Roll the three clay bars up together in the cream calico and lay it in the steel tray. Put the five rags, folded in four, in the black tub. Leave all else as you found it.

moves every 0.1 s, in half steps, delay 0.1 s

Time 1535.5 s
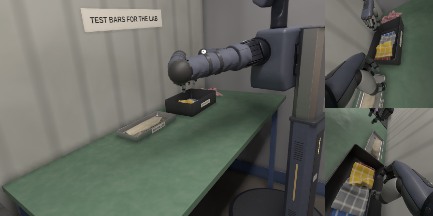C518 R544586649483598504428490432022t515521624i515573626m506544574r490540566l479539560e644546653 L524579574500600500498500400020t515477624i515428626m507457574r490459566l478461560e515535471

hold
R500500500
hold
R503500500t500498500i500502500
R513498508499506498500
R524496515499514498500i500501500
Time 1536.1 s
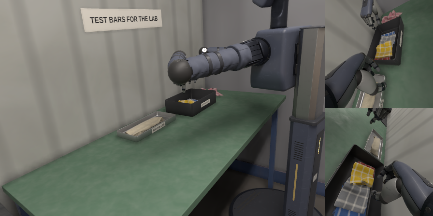C518 R545584649484599505426491434023t515521624i515574626m506544574r490540566l479539560e646544654 L524579574500600500498500400020t515477624i515428626m507457574r490459566l478461560e515535471

R531496522499518498500
R536496525499520498500
R543496528500524497500
R544494529499526496500
R546494531498526497500e555484514
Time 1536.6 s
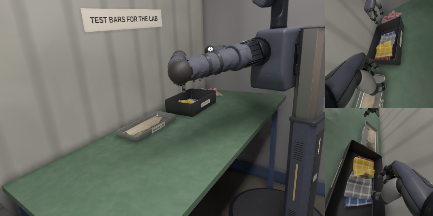C518 R555583656488599507414493449024t515520624i515574626m506544574r490540566l479539560e656543658 L524579574500600500498500400020t515477624i515428626m507457574r490459566l478461560e515535471

R550494533498528497500
R552492536498528497500
R554494535498530497500
R554494535498530497500
R554494535498530497500
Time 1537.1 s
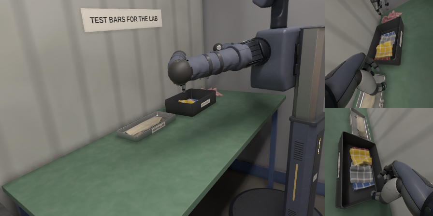C518 R569582665492599507404494474024t515520624i515574626m506544574r490540566l479539560e672540661 L524579574500600500498500400020t515477624i515428626m507457574r490459566l478461560e515535471

R551496534498530497500
R551496534496530498500
R550496533496530498500
R550498530498528497500e545484496
R549502528498528497500
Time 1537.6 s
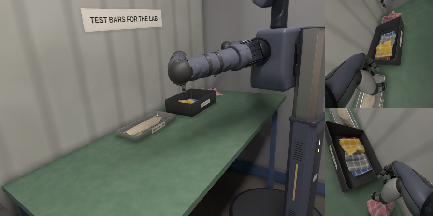C518 R583581674496600505400496503024t515520624i515574626m506544574r490540566l479539560e686538660 L524579574500600500498500400020t515477624i515428626m507457574r490459566l478461560e515535471

R548506531499530498500
R551510532497530500500
R554514532497532500500
R554518532496534498500
R554520532496534498500
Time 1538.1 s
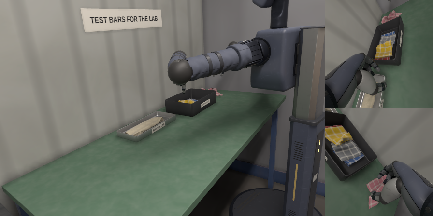C518 R597583682498600504405497531024t515520624i515574626m506544574r490540566l479539560e698536658 L524579574500600500498500400020t515477624i515428626m507457574r490459566l478461560e515535471

R554522532499532498500
R553524530499532498500
R550522527497530500500
R548522527497528500500
R541520524497526500500
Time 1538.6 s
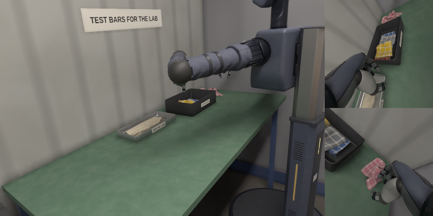C518 R611589690500600501418499558024t515520624i515574626m506544574r490540566l479539560e708537655 L524579574500600500498500400020t515477624i515428626m507457574r490459566l478461560e515535471

R536518521500524500500
R530514517500518500500
R524510512499514498500
R513504508
R504502502500502500500
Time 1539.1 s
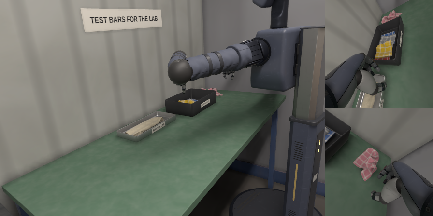C518 R619593695500600500430500572024t515520624i515574626m506544574r490540566l479539560e713537652 L524579574500600500498500400020t515477624i515428626m507457574r490459566l478461560e515535471

hold
hold
R492510503500506500500t500501500i500499500
R485522506500512500500t500505499i500494499m500500499r500500499l500500499e482502509
R478532507501518502500t500501500i500499500m500499500l500501500
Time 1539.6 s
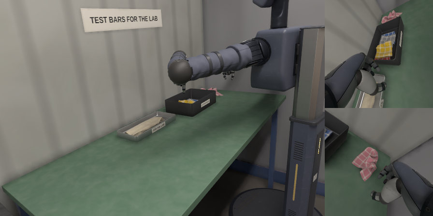C518 R618595696500600500433500574024t515520624i515574626m506544574r490540566l479539560e712538652 L524579574500600500498500400020t515477624i515428626m507457574r490459566l478461560e515535471

R474534509503520500500t500504500i500496500m500500499l500500499
R474538509503522500500t500499500i500501500m500500501l500500501
R474538509501522502500t500499500
R477538510501520502500
R480536507502516499500
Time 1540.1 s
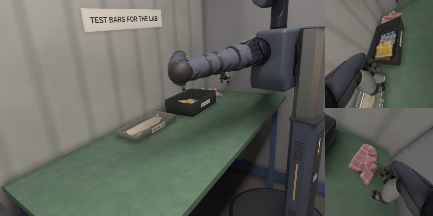C518 R612604698499600501448499585021t515522624i515572625m506543574r490540566l479539560e703542656 L524579574500600500498500400020t515477624i515428626m507457574r490459566l478461560e515535471

R485532506502514499500
R486532505500512500500
R488530504500512500500
R491526504500510500500
R492522503500508500500
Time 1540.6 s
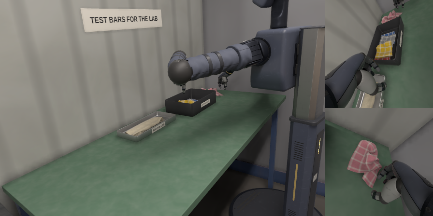C518 R608613700500600501459499591021t515522624i515572625m506543575r490540566l479539560e696547657 L524579574500600500498500400020t515477624i515428626m507457574r490459566l478461560e515535471

R494518502500506500500
Rl500500499
R500502500
hold
Rr500500501
R500502500501502502500
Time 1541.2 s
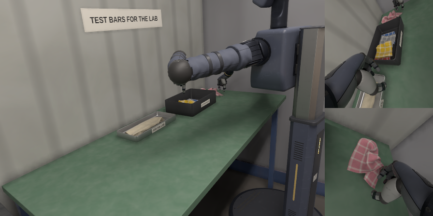C518 R607616700500600501462499592021t515522624i515572625m506543575r490540566l479539559e693549657 L524579574500600500498500400020t515477624i515428626m507457574r490459566l478461560e515535471

R496510505501504502500t500504500i500496500m500500499r500500499
R493518510502504499500t500499500i500501500m499500500r499500500
R492524516502506499500t500499500i500501500m499500500
R493526518503508500500m500500501
R492526513501506502500
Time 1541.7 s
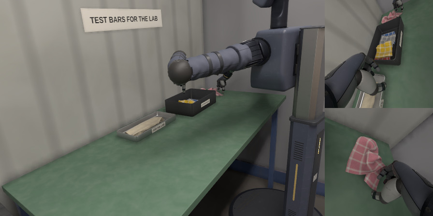C518 R605621703500600502466498594021t515522624i516572625m506543574r490540566l479539559e690551657 L524579574500600500498500400020t515477624i515428626m507457574r490459566l478461560e515535471

R496524508501504502500e486506501
R498520504
R500516503
R500514500
R500512500
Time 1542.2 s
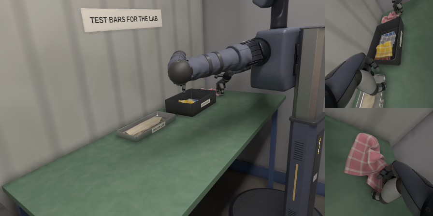C518 R604626705499600503468497595021t515521624i516572625m506543575r490540566l478539559e687554657 L524579574500600500498500400020t515477624i515428626m507457574r490459566l478461560e515535471

hold
Ri499500501
Rt500504500i499497500
Ri500496500
Ri500495500
R503510500499502498500t500503500
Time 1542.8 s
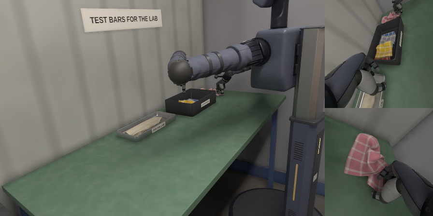C518 R604626705498600504468496595019t515524624i515571625m506543575r490540566l478539559e687554657 L524579574500600500498500400020t515477624i515428626m507457574r490459566l478461560e515535471

Rt500503500i500495500
Ri500494500
Rt500503501
Ri501493500
Rt500504500i501493499
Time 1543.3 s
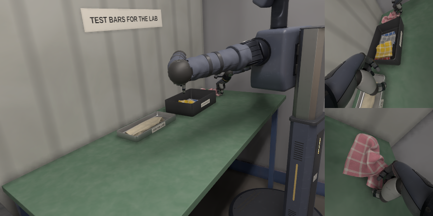C518 R604626705498600504469495595013t515528624i515567626m506543575r490540566l478539559e686554657 L524579574500600500498500400020t515477624i515428626m507457574r490459566l478461560e515535471

Rt500506500i501493500
Rt500506500i501493500
Rt500505500i501494500
Rt500506499i500498499
Rt500506499
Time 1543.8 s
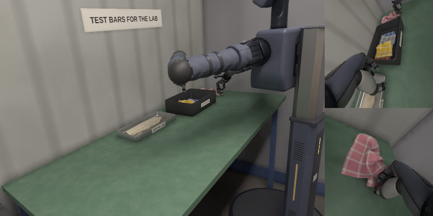C518 R604626705498600504469495595003t515534625i516560626m506543575r490540566l478539559e687554657 L524579574500600500498500400020t515477624i515428626m507457574r490459566l478461560e515535471

Rt500506499m500500499
Rt499506500
hold
Rt500508499
Rt500507498i501494499
Rt501511496i502489497m500500498r500501498l501500498
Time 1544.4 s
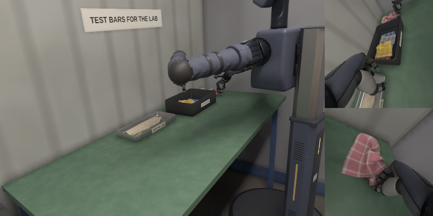C518 R604626705498600504469496595000t515538626i515562626m506544574r490540566l478539559e687554657 L524579574500600500498500400020t515477624i515428626m507457574r490459566l478461560e515535471

Rt501515494i502485495m500500497r501500497
Rm500500497l501500497
Rm500500497r500500497
R500510503m500500497r500500497l501500497
R498510504m500500497r500500497
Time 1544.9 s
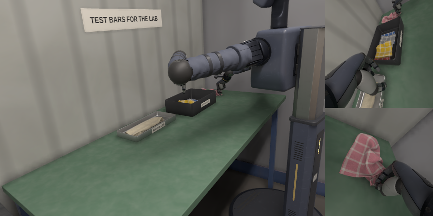C518 R604626705499600504469496595000t516546623i516555624m506544570r490540562l479539556e687554657 L524579574500600500498500400020t515477624i515428626m507457574r490459566l478461560e515535471

R499510506m500500497r500500497l500500498
R499510508m500500497r500500497l500500498
R499510508m500500497l500501498
R499510508m500500497r499501498
R499510508m500500497l500501499
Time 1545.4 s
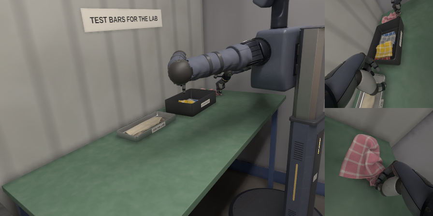C518 R604626707499600504469496595000t515545623i516555624m506544565r491540558l479540552e685554657 L524579574500600500498500400020t515477624i515428626m507457574r490459566l478461560e515535471

R500510507m500501498l500501499
R500510507r500501499
Rl500501499
R501510504r500502499
R502510503
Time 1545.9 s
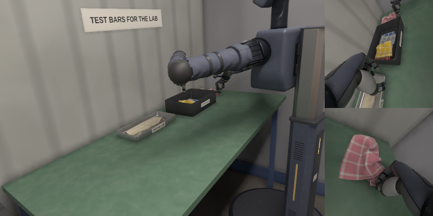C518 R603626708499600504469496595000t515545623i516555624m507545563r490542556l478541551e684554657 L524579574500600500498500400020t515477624i515428626m507457574r490459566l478461560e515535471

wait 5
R503506500t501507498i501492498
R503500500i501493498
R503494500
R503488498
R502482496
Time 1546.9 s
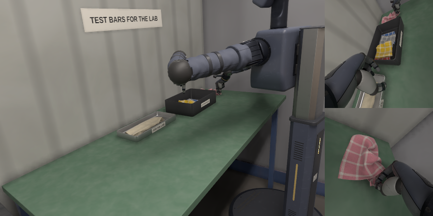C518 R604625708499600503469497595000t515545623i516555625m507545563r490542556l478541551e685554657 L524579574500600500498500400020t515477624i515428626m507457574r490459566l478461560e515535471

R502478496
R502474493r500501500
R502470489
R503468488
R506472488
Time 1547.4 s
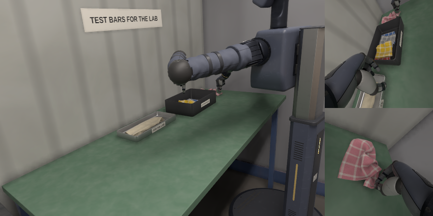C518 R604618706499600504469496595000t515545623i516555625m507545563r490543556l478541551e687552657 L524579574500600500498500400020t515477624i515428626m507457574r490459566l478461560e515535471

R504484492
hold
Rt500501500i500498500
Ri500499500m500500502r500499502l500500502
R500500500500498500500t500501499
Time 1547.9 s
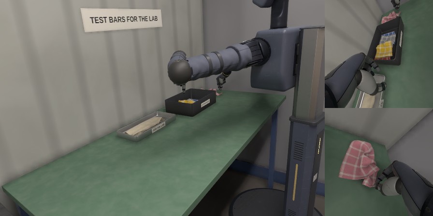C518 R605616705499600503469496595000t515544624i516556625m507545563r490543556l478541551e689550657 L524579574500600500498500400020t515477624i515428626m507457574r490459566l478461560e515535471

R503500498504496502500t500496500i500503500m500500503r500498503l501499503
R508502494510494503500t500485501i499511500m500499506r500499505l500499503
R511504492511490504500t500479501i499516500m500497506r500499504l500499504
R511504492512488506500t500482500m500499506e526496495
R515504494515488506500m500500505r500500502
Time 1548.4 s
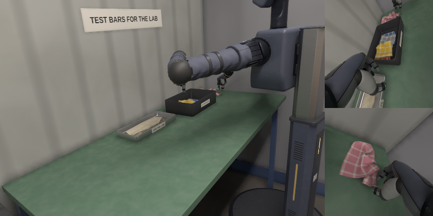C518 R606616704496599510464490593013t515527625i515569625m507543571r490541562l478540556e693551657 L524579574500600500498500400020t515477624i515428626m507457574r490459566l478461560e515535471

R514504492518486507500m500500502r500500502l500500502
R516504491516486508500t500499500m500501501r500500502
R514504492514486509500r500500502
R514504492513488508500l501500501
R512504493512490506500r500499501
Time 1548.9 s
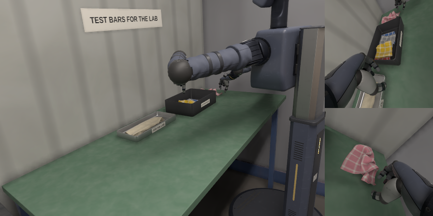C518 R610617702487596523454474585022t515521624i515573625m507544574r490541565l478540558e702551654 L524579574500600500498500400020t515477624i515428626m507457574r490459566l478461560e515535471

R510502493509492506500l501499501
R508502497508492504500
R503502498505496504500
hold
hold
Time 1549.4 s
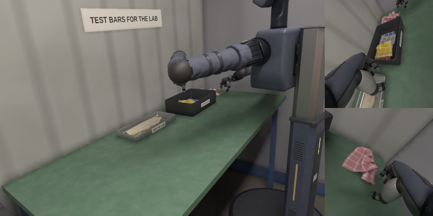C518 R611617701482594529450466580022t515521624i515573625m507544574r490540566l479539559e707552652 L524579574500600500498500400020t515477624i515428626m507457574r490459566l478461560e515535471

hold
R498502507495492496500t500505500i500495500
R495504514488482491500
R490506517484476489500t500501500i500498500
R489508518483474488500t500504499i500495499
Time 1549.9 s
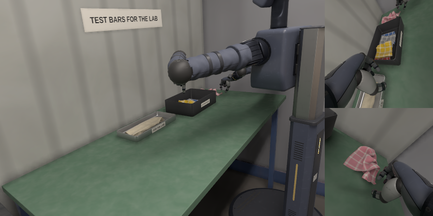C518 R611618703484596522442472577016t515525624i515569625m507544574r490540566l479539559e706550653 L524579574500600500498500400020t515477624i515428626m507457574r490459566l478461560e515535471

R487508520484472485500t500501500i500499500
R487508520484472485500t500503500i500496500
R490508517488478487500t501506499i501493499m500500497r500501498l500500498
R492508513492482489500t500499500i500501500m499500500r500501500l500500501e459474516
R493512508493486490500r500500501l500500501
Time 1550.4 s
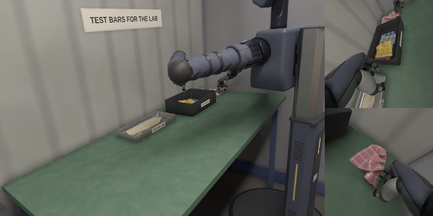C518 R608621707493600506423491564009t516530623i516562625m507544572r490540565l479539559e697542657 L524579574500600500498500400020t515477624i515428626m507457574r490459566l478461560e515535471

R495514506495490494500t499497501m500500502l500500501
R495518504496492495500
R495518504498492497500
R497516502498494497500
R498514501
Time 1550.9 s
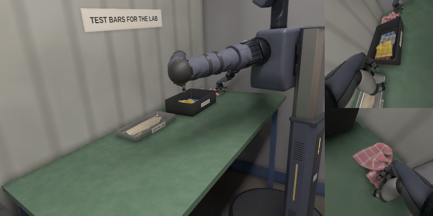C518 R607625709498600502418497556014t515527624i515567625m506544574r490540566l479539560e690541659 L524579574500600500498500400020t515477624i515428626m507457574r490459566l478461560e515535471

R498508501499498498500
hold
hold
hold
Rt500506500i500497501 L500500500
hold
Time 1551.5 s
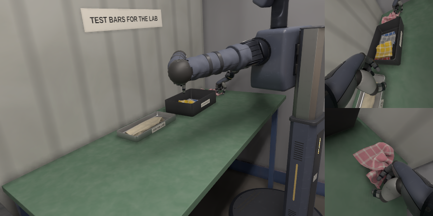C518 R606626709498600501417498555013t515527624i515566625m507544574r490540566l479539560e688542659 L524579574500600500498500400020t515477624i515428626m507457574r490459566l478461560e515535471

Rt500506500i500496500
R503506498t500505500i500494500
Rt500504500i501494500
R506506498t500504500i501494500 L501500502
Rt500505500i501493500
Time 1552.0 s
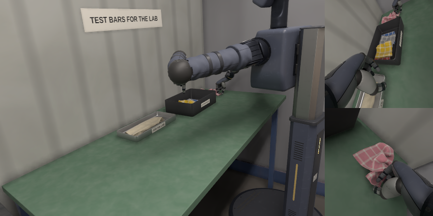C518 R606626709498600502417498555002t515535625i515560626m507544574r490540566l479539560e688542659 L524579574500600500498500400020t515477624i515428626m507457574r490459566l478461560e515535471

Rt500505500i501493500
Rt500505500i501492499
Rt500506500i501491498
Rt500507500i501495499
Rt500504498i501494498
